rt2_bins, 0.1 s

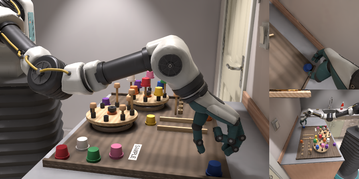R 566 -584 74, 0 1 -100, 99 -13 0, 39, tips 15 20 124, 24 74 125, 6 74 125, -10 40 66, -21 39 60. Base. Camera 319 -1086 350, 13 96 -26, 99 -14 0

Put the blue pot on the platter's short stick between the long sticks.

0 129 128 127 128 128 127 152 128 128 128 128 128 128 128 128 128 128 128 128 128 128 128 128 128 128
